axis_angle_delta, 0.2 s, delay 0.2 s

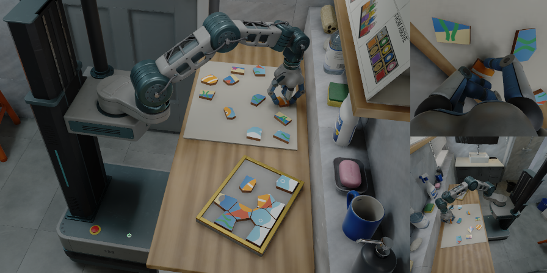R 645 183 31, 0 0 -100, -24 97 0, 0, tips 0 22 127, 28 0 159, 0 -18 94, -28 0 158. Base. Camera 537 -1071 1047, -11 70 -71, 99 17 2

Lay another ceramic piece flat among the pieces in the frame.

position: -0.1 -0.9 2.8; rotation: 0.01 -0.03 -1.00 3.0; thumb: 0.0 0.6 -0.6; index: -1.3 0.0 -0.5; middle: 0.0 -0.5 -0.1; ring: 1.2 0.0 -0.5
base: 0.0 0.0 0.0
